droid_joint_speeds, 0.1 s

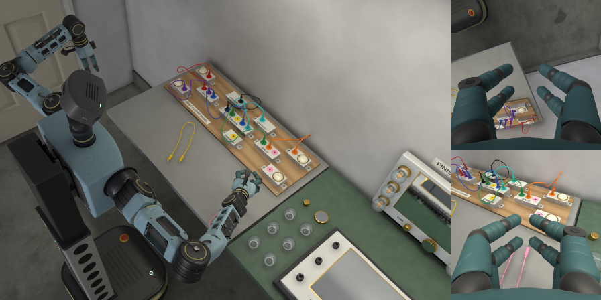R joints 38 97 -61 121 128 -2 44, 516 -315 181, 80 43 -41, 48 -88 0, 10, tips 19 -14 129, 19 12 128, -19 12 128, -19 -12 129. L joints 108 108 -91 107 92 -100 -109, 336 528 229, 13 -5 -99, 33 95 0, 33, tips 19 25 131, 19 -25 131, -19 -25 131, -19 24 131. Torso joints 687. Base. Camera -219 -876 1500, 44 43 -79, 75 -65 7

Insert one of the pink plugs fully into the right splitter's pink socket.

[-0.32, -0.34, -0.24, -0.09, -0.09, 0.88, -0.16, 1.00, 0.000, -0.010, 0.003, 0.000, 0.031, 0.009, 0.000, 0.030, 0.009, 0.000, -0.029, 0.009, 0.00, 0.00, 0.00, 0.00, 0.00, 0.00, 0.00, 0.70, 0.000, 0.000, 0.000, 0.000, 0.000, 0.000, 0.000, 0.000, 0.000, 0.000, 0.000, 0.000, 0.000, 0.000, 0.000, 0.00]
